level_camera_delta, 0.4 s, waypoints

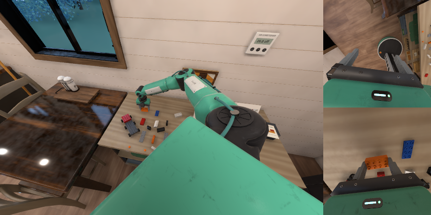R -150 742 629, 1 100 1, 99 -1 -12, 63. L -501 296 -112, 0 100 0, 70 0 72, 110. Base. Head -46 49. Camera 797, 0 75 66, 100 0 0

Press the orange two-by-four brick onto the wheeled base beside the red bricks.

R420462413500443499487 L499500500500500500500 B500500500
